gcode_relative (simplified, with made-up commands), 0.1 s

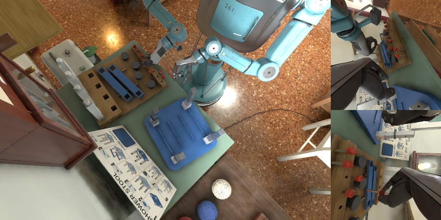R 457 -298 897, 20 -71 -67, 98 19 9, 4, tips 15 34 124, 16 60 125, 7 45 63. L 462 -90 901, 63 19 -76, -23 97 5, 16, tips 15 -25 125, 16 -68 126, 6 -44 74. Base. Camera 910 12 1732, -31 -10 -95, -49 87 7

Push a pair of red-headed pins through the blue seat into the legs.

T1 G91 G1 X0.0 Y0.0 Z0.0 A0.0 B0.0 C0.0 S0.0
T2 G91 G1 X0.0 Y0.0 Z0.0 A0.0 B0.0 C0.0 S16.1
M100 (base) -1.5 -17.0 -2.1
